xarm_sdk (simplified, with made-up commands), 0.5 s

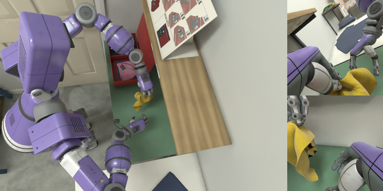R 436 -199 98, 30 54 -79, 94 -31 15, 39, tips 15 20 125, 21 74 126, 4 74 125, -13 75 121. L 503 -116 212, 1 -27 -96, -4 96 -27, 0, tips 16 -40 125, 22 -53 126, 1 -51 125, -13 -47 122. Base. Camera 259 -389 1113, 24 28 -93, 89 -43 11
right.set_servo_cartesian([436.1, -198.5, 98.3, 169.5, -36.6, 77.8])
right.set_gripper_position(347)
right.move_thumb(14.7, 19.7, 124.6)
right.move_index(21.2, 73.9, 125.7)
right.move_middle(3.7, 74.0, 125.4)
right.move_ring(-12.8, 74.7, 121.2)
left.set_servo_cartesian([502.9, -116.4, 212.3, -164.1, 0.0, -177.9])
left.set_gripper_position(0)
left.move_thumb(15.7, -40.2, 124.7)
left.move_index(22.2, -52.8, 126.4)
left.move_middle(1.4, -50.5, 125.3)
left.move_ring(-12.9, -46.5, 121.6)
base.move(0.0, 0.0, 0.0)

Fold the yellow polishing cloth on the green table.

right.set_servo_cartesian([445.0, -168.5, 97.2, 166.0, -37.3, 76.7])
right.move_thumb(14.8, 20.1, 124.6)
right.move_index(21.2, 73.5, 125.6)
right.move_middle(3.8, 73.5, 125.4)
right.move_ring(-12.8, 74.2, 121.2)
left.set_servo_cartesian([502.9, -116.3, 212.3, -164.0, 0.0, -177.9])
left.move_thumb(21.0, -81.1, 100.6)
left.move_index(18.5, -25.4, 113.0)
left.move_middle(5.5, -38.1, 118.4)
left.move_ring(-12.8, -47.2, 121.5)
base.move(0.0, -0.2, 0.0)
